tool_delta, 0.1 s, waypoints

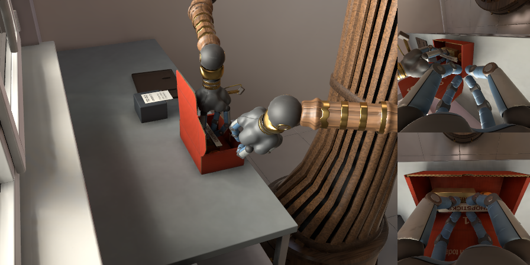R 42 806 1208, 0 100 1, -43 0 -90, 29, tips 0 -24 178, 23 -2 178, -2 24 178, -25 2 177. L 142 712 1012, -22 74 63, 84 47 -26, 18, tips 0 19 179, 19 0 179, 0 -19 179, -19 0 179. Base. Camera 1675, 0 56 83, 100 0 0

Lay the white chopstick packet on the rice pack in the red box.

R499501522499500500485t500505497i491508495m507491496r508493496 L500500500500500500501t500501500i500499500m500500500r500500500 B500501500
